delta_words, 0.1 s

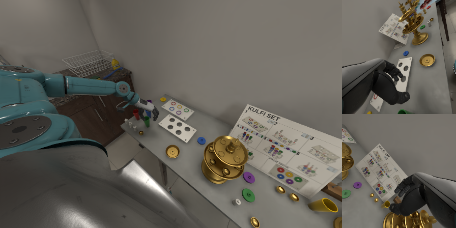R 510 292 -8, 0 100 1, 46 -1 89, 30, tips 15 25 124, 24 70 125, 6 70 125. L -126 491 443, 0 100 0, -99 0 -11, 43, tips 15 -18 124, 24 -76 126, 6 -76 125. Base. Head 39 46. Camera 665, 0 72 70, 100 0 0

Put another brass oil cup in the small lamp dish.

R down 16 open 1t500501499i500500500m500500500 L down 15 close 1t500500500i500500500m500500500 B500500500 E500500
